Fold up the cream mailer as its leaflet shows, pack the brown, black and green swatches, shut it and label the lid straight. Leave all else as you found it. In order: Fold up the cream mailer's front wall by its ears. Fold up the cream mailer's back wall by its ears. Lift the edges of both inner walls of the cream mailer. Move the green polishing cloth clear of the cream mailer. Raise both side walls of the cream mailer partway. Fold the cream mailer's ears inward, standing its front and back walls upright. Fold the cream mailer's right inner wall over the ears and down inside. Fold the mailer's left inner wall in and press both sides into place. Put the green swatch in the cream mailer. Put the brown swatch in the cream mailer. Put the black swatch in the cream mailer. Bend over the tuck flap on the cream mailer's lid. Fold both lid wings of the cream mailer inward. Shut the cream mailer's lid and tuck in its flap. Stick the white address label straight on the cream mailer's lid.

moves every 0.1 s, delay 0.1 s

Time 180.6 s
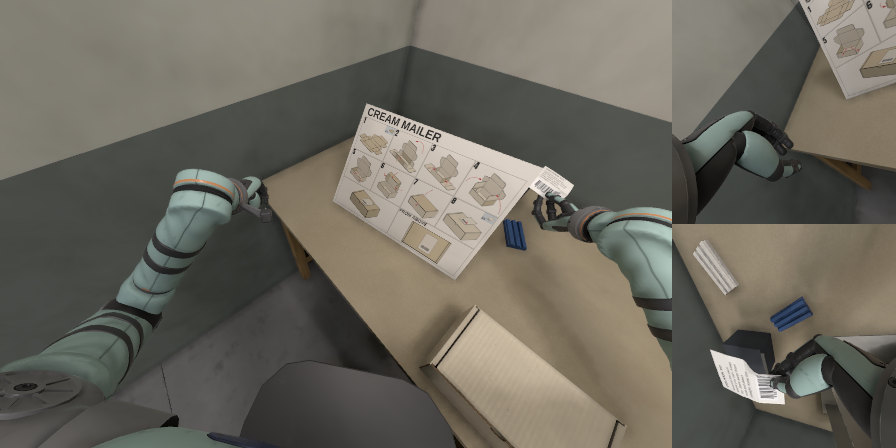C553 R622597339514500599488599502000t513534604i520540605m504543605e624595228 L457598337500598517500517402017t513475605i518446605m503446605e408605274 E510544

R497488477
R498493489
Rt503515494i497489495m500495497e499502499
Rt503512496i498491496m500496498
hold
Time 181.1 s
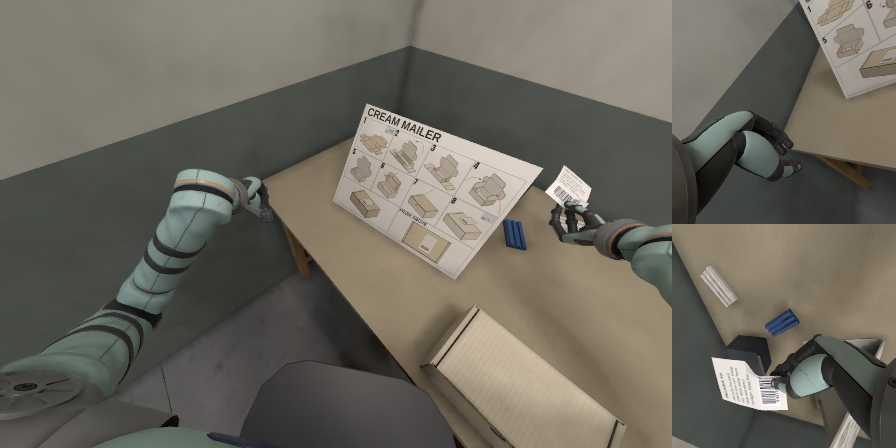C553 R621592329516500599488599502000t512535604i518540605m503543605e627593219 L457598337500598517500517402017t513475605i518446605m503446605e408605275 E510544

Rt504513495
hold
B494498493
B483493480
B472489467
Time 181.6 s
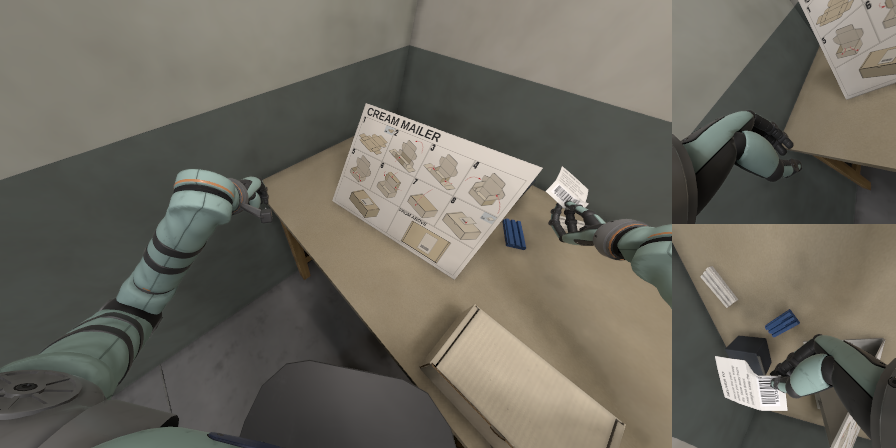C553 R621592328516500599488599502000t512534604i519541605m503543605e627593218 L457599336500599517500517401017t513475605i518446605m503446605e408605273 E510544

B462486455
B453483445
R501498497 B447481438
B443480433
B441480431
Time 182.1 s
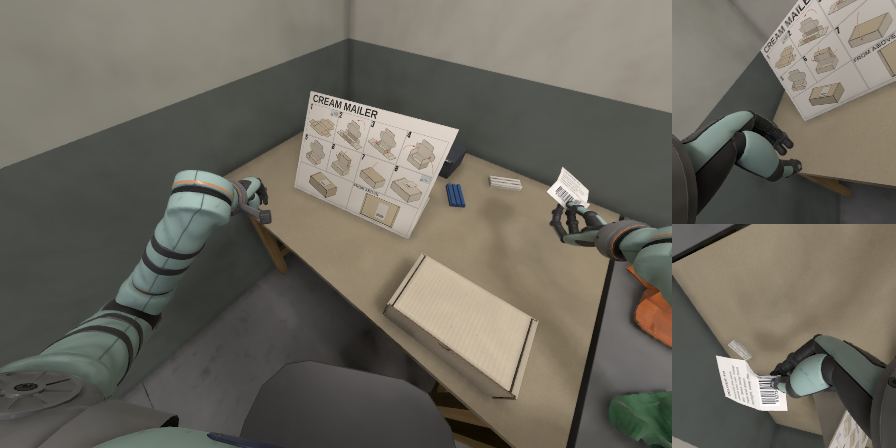C553 R621592328516500599488599502000t512534604i519541605m503543605e627593218 L457598336500598517500517402017t513475605i518446605m503446605e407605274 E510544

B442480432
B445481436
B451483443
B460485452
B469488463
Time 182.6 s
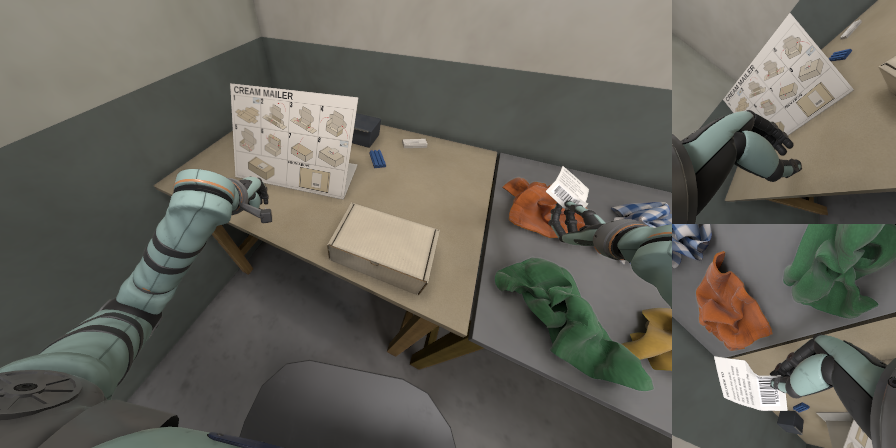C553 R621592329516500599488599502000t512534604i519541605m503543605e626593221 L457598337500598518500518402017t513475605i518446605m503446605e407605276 E510544

B480493476
B492497490
hold
hold
hold
